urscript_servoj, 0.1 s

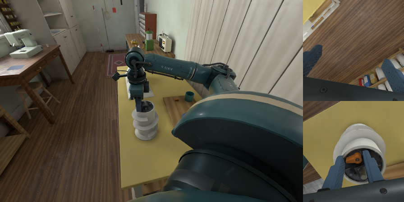R joints 62 72 -52 114 -93 103 -2, 394 -348 994, -1 1 -100, 66 -75 -1, 34. L joints 156 8 -130 64 -24 105 -140, 409 81 1344, 0 0 -100, 0 100 0, 110. Torso joints 403. Base. Head -50 38. Camera 85 -66 1344, 51 -60 -62, -76 -64 0
servoj([1.0766, 1.2492, -0.9138, 1.9895, -1.6266, 1.7987, -0.0408]) # right
rq_move(176) # right
servoj([2.7314, 0.1435, -2.2648, 1.1160, -0.4159, 1.8332, -2.4420]) # left
rq_move(0) # left
set_torso([0.403])
set_base([0.000, 0.000, 0.0000])
set_head([-0.8705, 0.6632])

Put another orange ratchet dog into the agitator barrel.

servoj([1.1065, 1.2419, -0.8982, 1.9847, -1.6048, 1.8378, -0.0355]) # right
set_base([0.000, 0.000, -0.0001])
set_head([-0.8685, 0.6628])
